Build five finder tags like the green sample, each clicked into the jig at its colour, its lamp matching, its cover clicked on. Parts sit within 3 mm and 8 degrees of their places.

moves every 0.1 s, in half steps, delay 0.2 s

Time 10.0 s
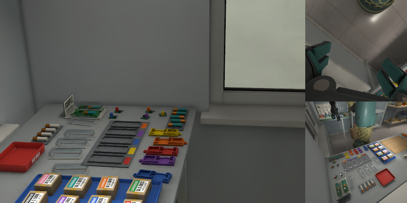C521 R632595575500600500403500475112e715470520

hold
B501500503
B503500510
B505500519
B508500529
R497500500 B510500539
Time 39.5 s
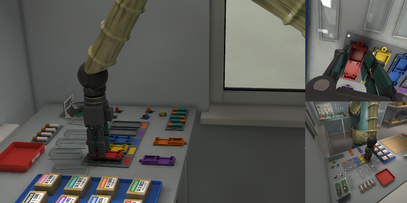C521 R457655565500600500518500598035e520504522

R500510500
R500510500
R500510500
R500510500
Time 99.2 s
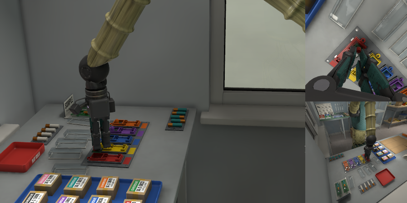C521 R458653567501600500469500595012e525501533

hold
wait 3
R501500501
R500500503
hold
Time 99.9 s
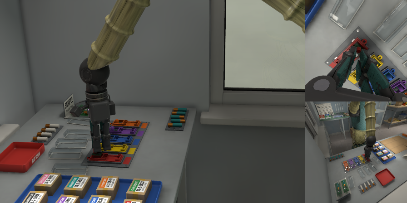C521 R458653567501600500469500595012e525501533

R500500500
hold
hold
R500502500
R499506499501498501500
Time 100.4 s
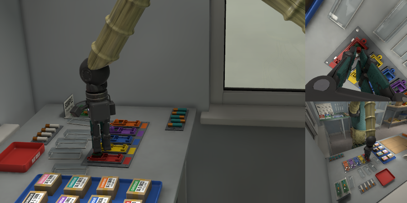C521 R458653568501600500469500595012e525501534

R499508499
R501508499
R501508499
R500510500
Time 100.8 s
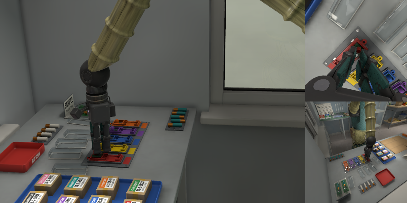C521 R458655568500600500469500595012e524502534

R500510500
R500510500501498499500
R500508500
R501508499500500500500
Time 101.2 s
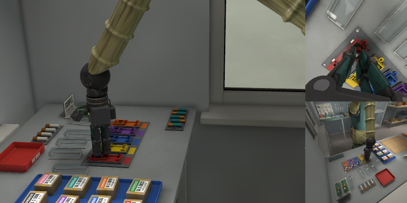C521 R458657568500600501468500595012e523504534

R500500500
hold
hold
hold
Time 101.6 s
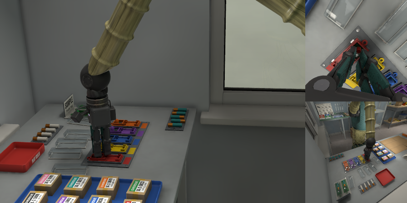C521 R458657568500600500468500595012e523504534

hold
hold
R501500499500500500512
hold
hold
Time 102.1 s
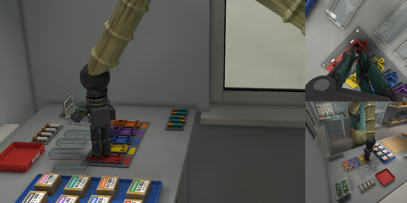C521 R458657568500600500468500595012e523504534

hold
R500494500
R500480500
R501464501
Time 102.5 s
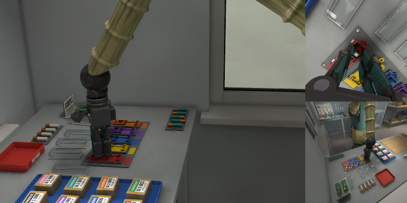C521 R458656568500600500468500595024e523503534

R509450510501502499500
R521448527500504497500
R541466549502508496500
R558486571500512494500e524486533
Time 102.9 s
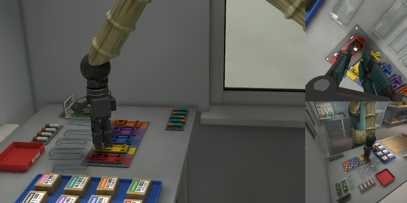C521 R460647570501600501469500595024e528497533

R569498586502514493500e523492547
R574500592502516493500
R575498591502516493500
R575498591502516490500
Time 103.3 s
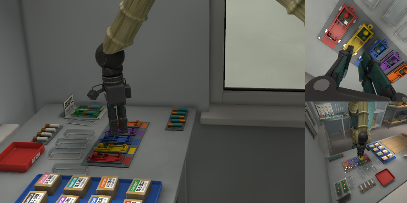C521 R477646591506600501481500598024e533495542

R574500592502516490500
R574500592502514493500e521506548
R575498591502514493500e524506551
R575498591500516492500e521510548
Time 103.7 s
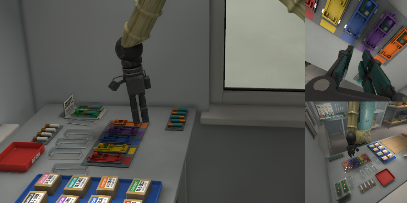C521 R494646611512599501492500600024e538495552

R573500591500516492500e518514548
R573500591500514492500e518516548
R574500592500514492500e518518548
R573506588500516492500e517524549
